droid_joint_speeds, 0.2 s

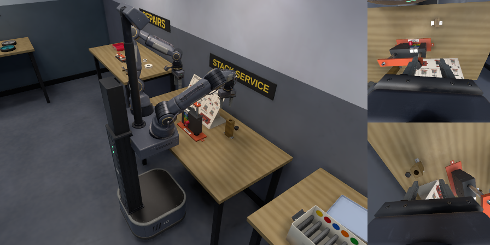R joints 16 43 35 84 -45 71 -41, 532 -185 994, -1 1 -100, -96 29 1, 54. L joints -15 11 13 116 -22 64 -147, 343 119 1072, 1 0 -100, 12 99 0, 56. Torso joints 560. Base. Camera -500 -1262 1897, 44 68 -58, 84 -54 0

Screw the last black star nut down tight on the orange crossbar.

[-0.31, 0.65, -0.25, -0.89, -0.09, 0.11, 0.19, 0.50, 0.25, -0.72, -0.12, 0.54, 0.12, 0.02, -0.47, 0.49, 0.000, 0.000, 0.000, 0.00]
